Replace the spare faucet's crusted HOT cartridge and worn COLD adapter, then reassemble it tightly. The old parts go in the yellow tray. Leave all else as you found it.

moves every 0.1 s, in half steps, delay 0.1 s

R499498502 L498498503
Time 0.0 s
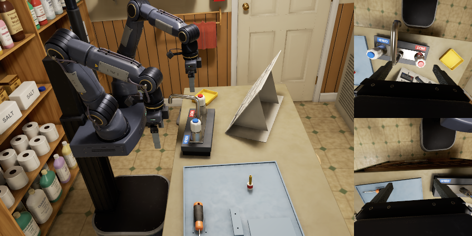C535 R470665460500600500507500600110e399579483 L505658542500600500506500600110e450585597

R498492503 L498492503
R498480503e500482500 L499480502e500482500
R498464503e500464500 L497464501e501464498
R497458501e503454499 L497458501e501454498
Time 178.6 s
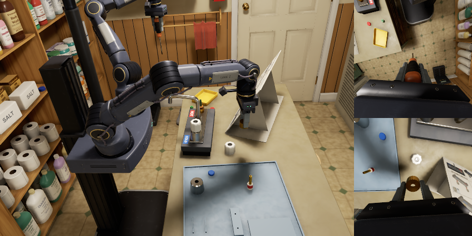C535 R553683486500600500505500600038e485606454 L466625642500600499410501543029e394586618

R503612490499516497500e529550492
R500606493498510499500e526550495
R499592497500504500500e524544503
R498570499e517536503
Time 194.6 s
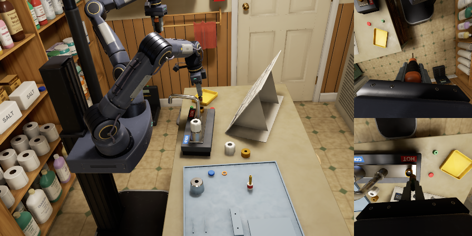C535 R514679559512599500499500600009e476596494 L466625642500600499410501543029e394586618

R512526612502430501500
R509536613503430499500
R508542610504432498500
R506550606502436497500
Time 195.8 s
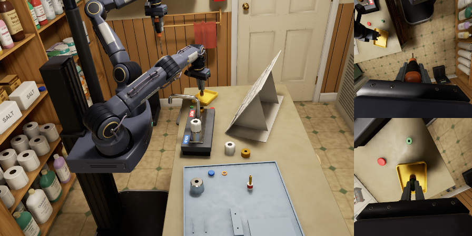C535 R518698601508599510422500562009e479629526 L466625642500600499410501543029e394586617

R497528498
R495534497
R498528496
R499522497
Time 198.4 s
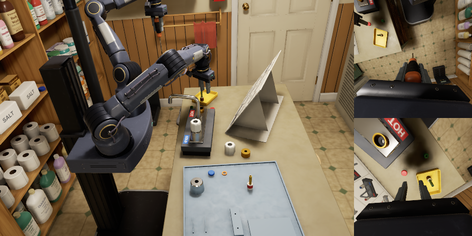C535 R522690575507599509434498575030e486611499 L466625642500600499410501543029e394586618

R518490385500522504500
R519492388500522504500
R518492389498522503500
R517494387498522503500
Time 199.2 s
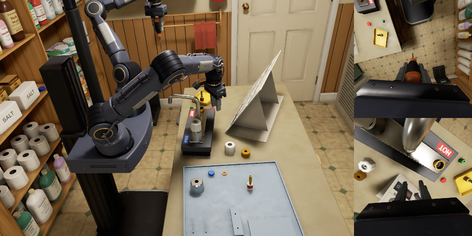C535 R531687530505600506460496592030e483601466 L466625642500600499410501543029e394586618

R518498385499522502500
R518498385499522502500
R517500387498522503500
R518502389498522503500
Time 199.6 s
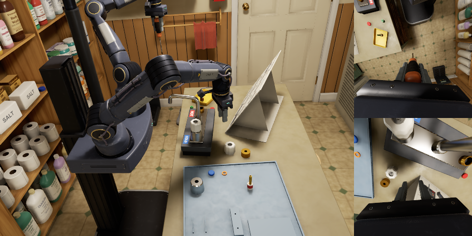C535 R535687507504600505475496597030e479599453 L466625642500600499410501543029e394586618

R520502386499522502500
R518502389499520502500e483506450
R518504385498522503500e487510452
R519504388499522502500e488512458
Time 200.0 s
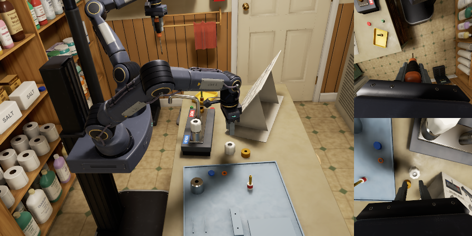C535 R540688484502600503490497599030e476600443 L466625642500600499410501543029e394586618

R518506389499522502500e490512463
R517508387497522501500e493516465
R519510388496522502500
R519514388497522501500
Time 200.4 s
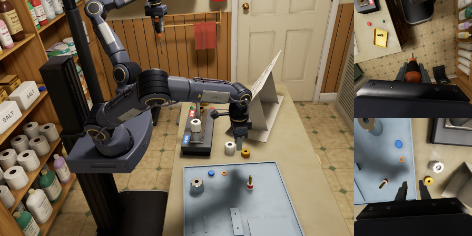C535 R544690461502600502506498600030e474603436 L466625642500600499410501543029e394586618

R517518391499522502500
R514522408499518502500
R511526432497512501500
R505520461498506499500
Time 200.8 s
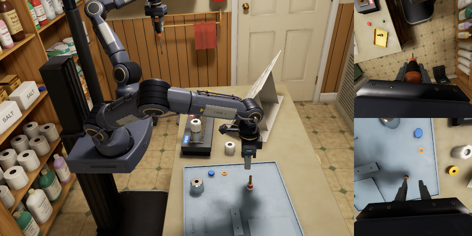C535 R548694441500600501520499598030e475608432 L466625642500600499410501543029e394586618

R500510484498504499500
hold
R500498500
hold
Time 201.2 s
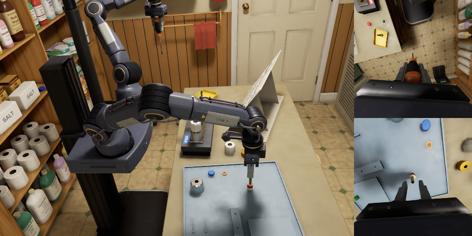C535 R549696437500600500522500598030e475609431 L466625642500600499410501543029e394586618

hold
hold
hold
R499498502
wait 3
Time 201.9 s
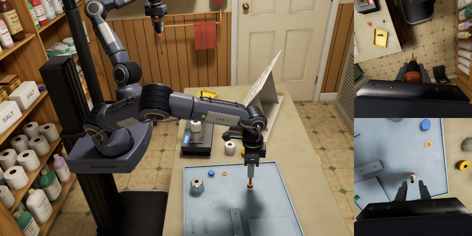C535 R549696437500600500522500598030e475609431 L466625642500600499410501543029e394586618

R497524498
R498546496
R498552496
R498540499
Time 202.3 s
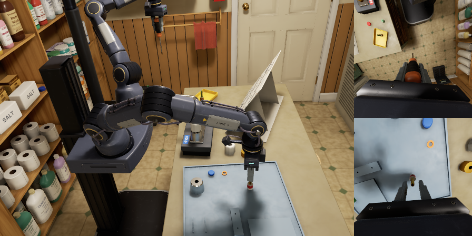C535 R549703437500600500522500598030e477613431 L466625642500600499410501543029e394586618

R496522500
R497508501
hold
hold
R498498499500500500470
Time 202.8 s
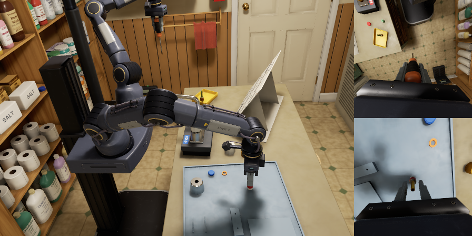C535 R549706437500600500522500598030e478614431 L466625642500600499410501543029e394586618

hold
hold
hold
hold
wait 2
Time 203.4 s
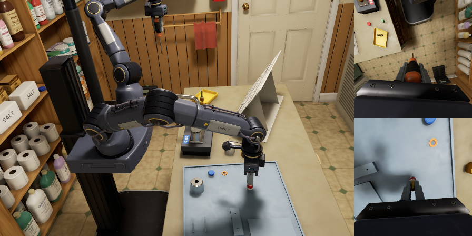C535 R549706437500600500522500598009e478614431 L466625642500600499410501543029e394586618

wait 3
R492480516
R487462537
R478450566500498500500e485462514
R472452586
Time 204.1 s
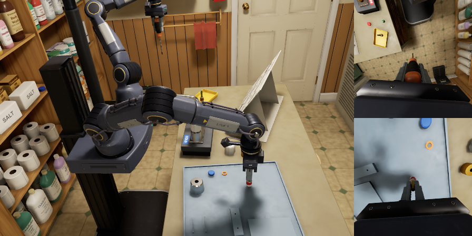C535 R547701442501600500522500598009e476609432 L466625642500600499410501543029e394586618

R468456600
R466460603
R465464605502498501500
R465466605
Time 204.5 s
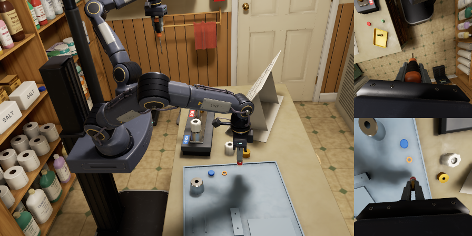C535 R541693462501600500521500598009e473600439 L466625642500600499410501543029e394586618

R465470605500498500500
R465472605500498500500
R466472606
R466474606e506488541
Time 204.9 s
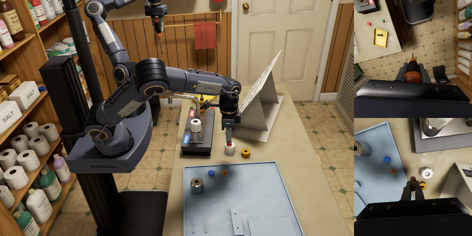C535 R533686487500600500520500598009e473594448 L466625642500600499410501543029e394586618

R465476605500498500500
R464476607
R465478605502498501500
R465480605502498501500
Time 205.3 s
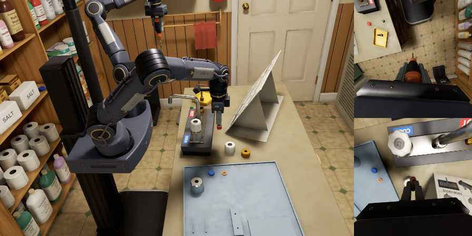C535 R527682506500600499519501598009e474592458 L466625642500600499410501543029e394586618

R465482608
R465484608
R464488609500498500500e513506564
R464490607e513510564
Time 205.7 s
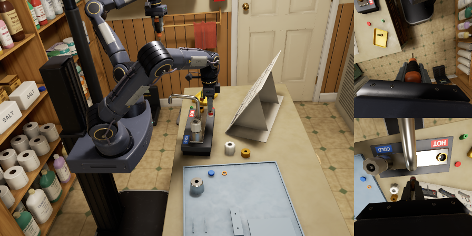C535 R520679528500600500518500598009e476592471 L466625643500600499410501543029e394586618

R466498603
R467508592503498499500
R478520564
R488524532
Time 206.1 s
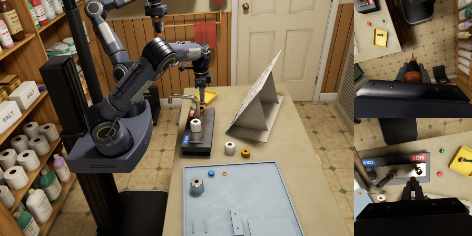C535 R513680548500600500517500599009e478595484 L466625643500600499410501543029e394586618

R497518510
hold
hold
R497498498
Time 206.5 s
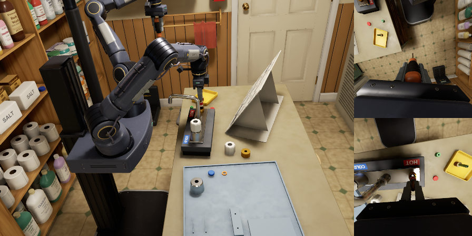C535 R513683551500600501517499599009e479596486 L466625642500600499410501543029e394586618

hold
hold
R498500496
R498504496498500499500
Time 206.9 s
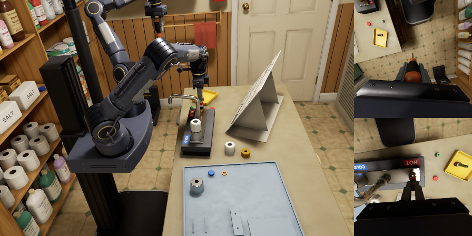C535 R513683551500600501517499599009e479596485 L466625643500600499410501543029e394586618

R497510498
R497512501
R498512499
R499510497
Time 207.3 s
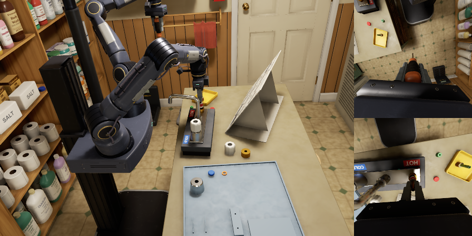C535 R513685551500600500517500599009e479597486 L466625643500600499410501543029e394586618

R498510496
R497510498
R497510498
R497512498
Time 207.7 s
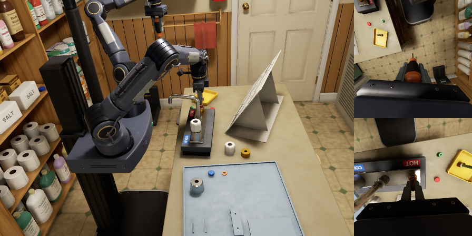C535 R513688551500600500517500599009e480598487 L466625643500600499410501543029e394586618

R498512499
R498510499
R498508499
R497510498
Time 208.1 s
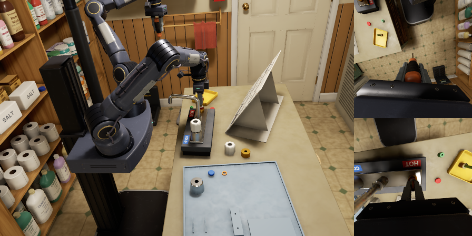C535 R513690551500600500517500599009e480598487 L466625643500600499410501543029e394586618

R498512499
R499514497
R499518497
R498498499
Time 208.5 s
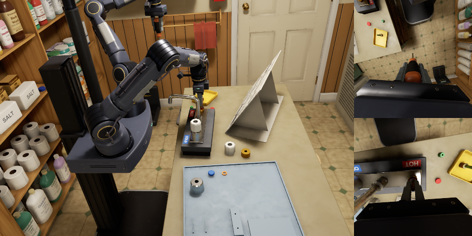C535 R513691551500600500517500599009e480599488 L466625642500600499410501543029e394586618

hold
R498500499
hold
hold
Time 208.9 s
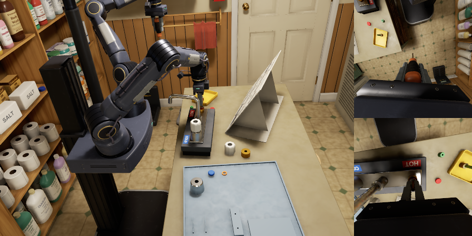C535 R513690551500600500517500599009e480598488 L466625642500600499410501543029e394586618

hold
R497500498502500501540
R497500498502500501540
R497500498500500500540
R497500498500500500540
R497500498500500500540
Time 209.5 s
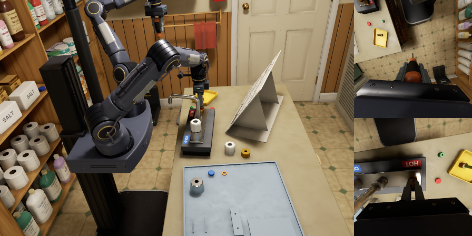C535 R512691551500600500517500599018e480598488 L466625643500600499410501543029e394586618

R499498497500500500536
hold
hold
R497488498
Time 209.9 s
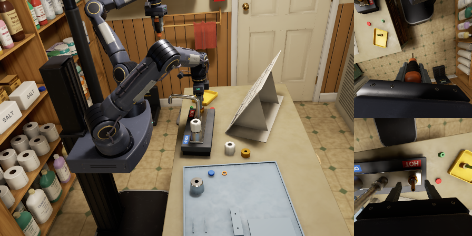C535 R513691551500600500517500599062e480599487 L466625643500600499410501543029e394586618

R497466498
R497438498
R498412496
R497398486
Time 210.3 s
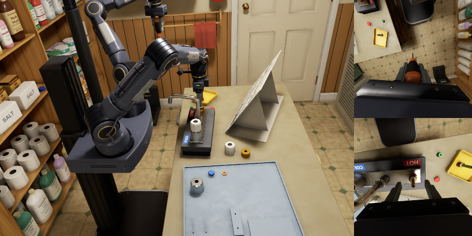C535 R512682550500600500517500599062e477594486 L466625643500600499410501543029e394586618

R493396473
R490402454e470464454
R487414436e466464440
R485432416e460464431
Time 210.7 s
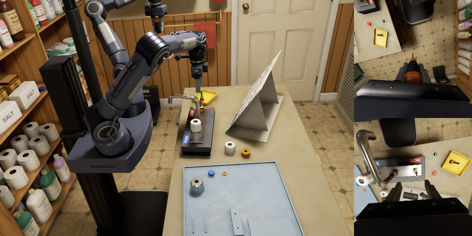C535 R511662544500600500517500599062e470586477 L466625643500600499410501543029e394586618

R481456404e453468427
R479476396
R480498394
R481518397502500501500
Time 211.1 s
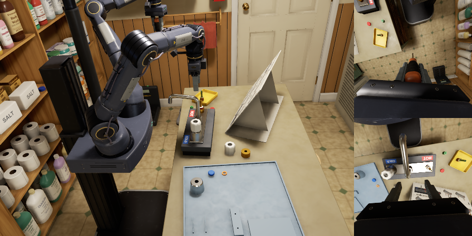C535 R508654525500600500517500599062e460580461 L466625642500600499410501543029e394586618

R480540401
R483556412
R485574428
R489578449
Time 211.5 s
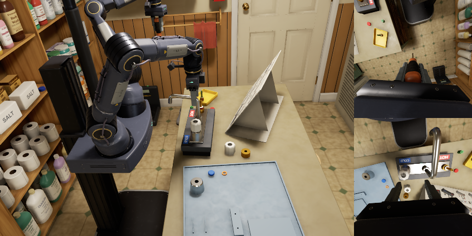C535 R505665504500600501517499599062e453579451 L466625642500600499410501543029e394586618

R492568471
R497548486
R498522496
hold
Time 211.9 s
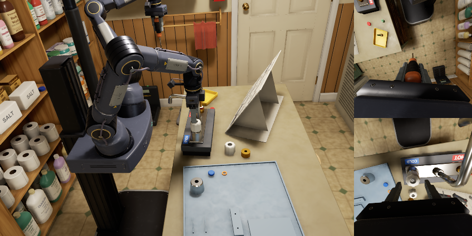C535 R504676500500600501517499599062e456581451 L466625642500600499410501543029e394586618

hold
R497520498
R497542498
R497550498
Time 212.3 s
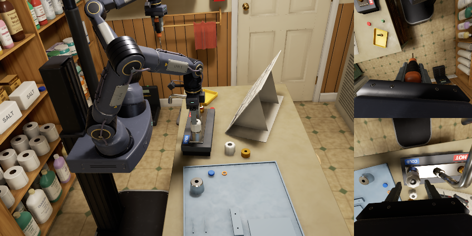C535 R504679500500600501517499599062e458581451 L466625642500600499410501543029e394586618

R498538499e523516500
R498520499
hold
hold
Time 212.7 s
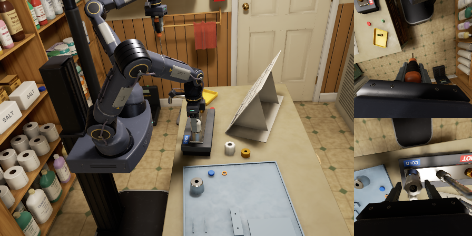C535 R504685500500600501517499599062e461584451 L466625642500600499410501543029e394586618

hold
R498498499500500500460
R498500499500500500460
R498500499500500500460
hold
R497498498500500500460
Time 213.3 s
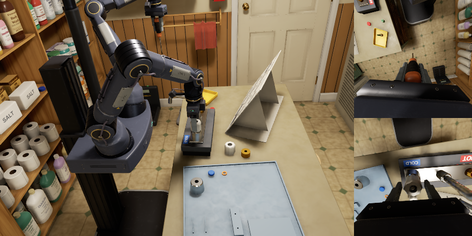C535 R504686501500600501517500599046e461584451 L466625642500600499410501543029e394586618

R497498498500500500460
R498498499500500500490
R498498499500500500490
R498498499500500500490
hold
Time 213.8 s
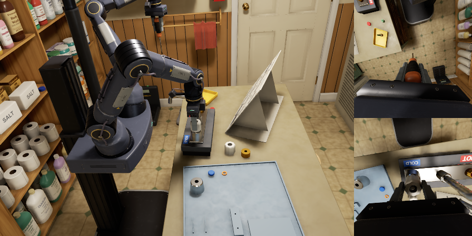C535 R504685501499600500517500599045e461584451 L466625642500600499410501543029e394586618

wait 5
R498500496
hold
hold
hold
hold
R498496496
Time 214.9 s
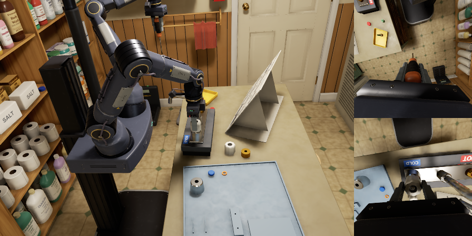C535 R504686500499600500517500599045e461584451 L466625642500600499410501543029e394586618

R498494496
R498490496
R497486498
R497484498
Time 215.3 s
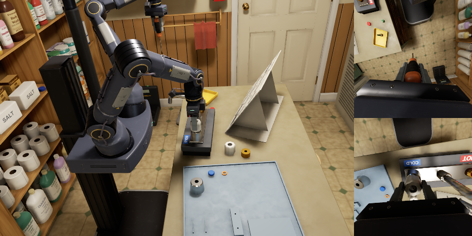C535 R504684500499600500517500599045e460583451 L466625643500600499410501543029e394586618

R497488498
R497492498
hold
hold
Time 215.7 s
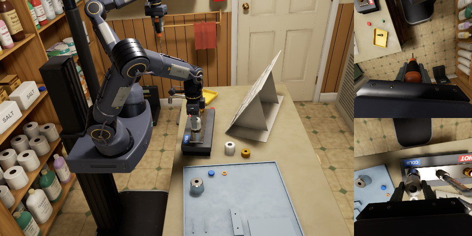C535 R504682500500600500517500599045e459582451 L466625643500600499410501543029e394586618

R499498497
hold
R501500498
R500500500
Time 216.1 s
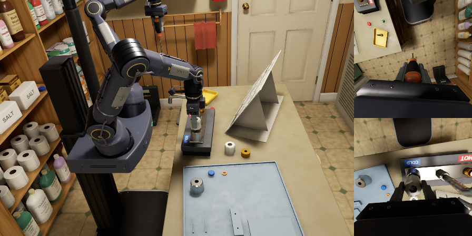C535 R504682500499600500517500599045e459583451 L466625642500600499410501543029e394586618

R497498501
R494498499
R492498498
R496498495
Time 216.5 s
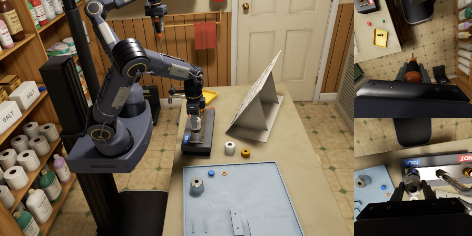C535 R504682500500600500517500599045e459582451 L466625642500600499410501543029e394586618

R497498493
R499496495
R499490497
R497478498
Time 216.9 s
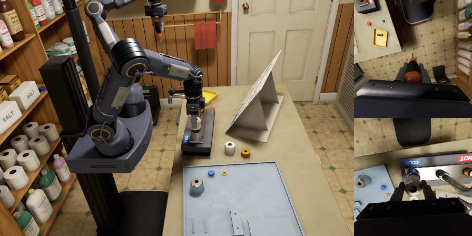C535 R504682500499600501517499599045e459582450 L466625643500600499410501543029e394586618

R497464498
R497446498
R498432499
R498426499
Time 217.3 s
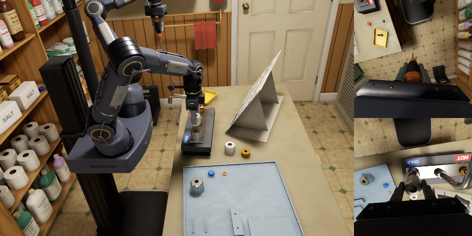C535 R504674500500600500517500599045e453580450 L466625642500600499410501543029e394586618

R498426499
R498442499
R498456499
R498476499
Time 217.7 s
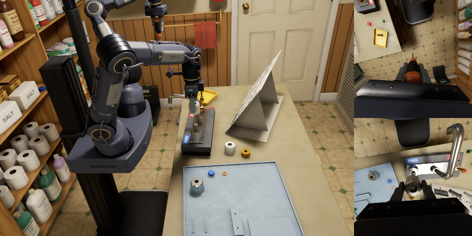C535 R504660500500600500517500599045e449577449 L466625642500600499410501543029e394586618

hold
hold
hold
hold
R505514477
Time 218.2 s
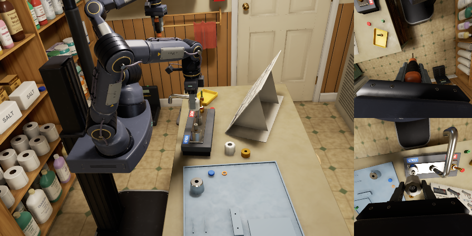C535 R504658500499600500517500599045e448577450 L466625642500600499410501543029e394586618

R512530453
R519546430
R524554414
R525560408e508516467
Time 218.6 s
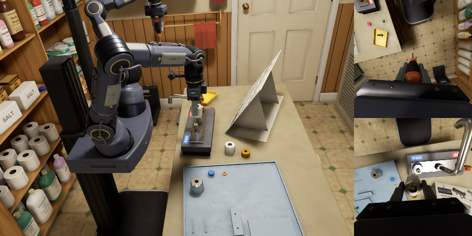C535 R508667488499600501517500599045e449579446 L466625642500600499410501543029e394586618

R525558408e511520467
R525558408e514522469
R526560406e518524471
R527560409e520526470
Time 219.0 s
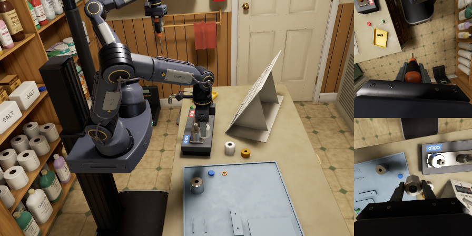C535 R513678471499600501517499599045e452583439 L466625642500600499410501543029e394586618

R526562411e523530470
R526564411e526534469
R524564414e527536467
R523570416e530542467
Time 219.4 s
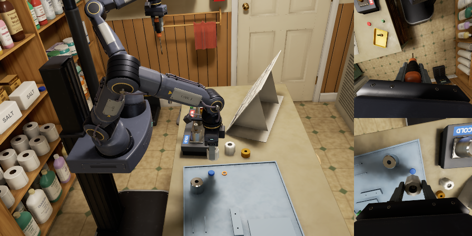C535 R519691453499600501517500599045e457591433 L466625642500600499410501543029e394586618

R521572424499500497500e530546469
R516572442e529544475
R509564461e528540482
R503544483e520526491
